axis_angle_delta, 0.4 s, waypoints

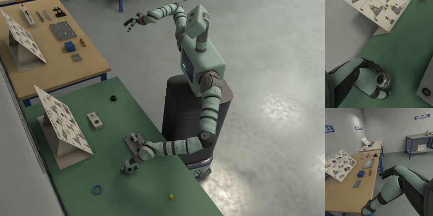R 358 -459 1148, 78 9 -62, 1 -99 -13, 81, tips 13 -10 103, 18 89 104, 3 90 105. L 545 421 838, 0 0 -100, -100 3 0, 50, tips 13 -9 104, 20 -70 105, 6 -72 105. Base. Camera 717 1206 2235, -25 -62 -74, -95 30 8

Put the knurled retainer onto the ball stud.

right position: 0.0 0.0 0.0
left position: 0.0 0.0 0.0; gripper: 2.9; thumb: 0.0 -0.1 0.0; index: -0.1 0.3 0.0; middle: 0.0 0.8 0.0
base: 0.0 0.0 0.0
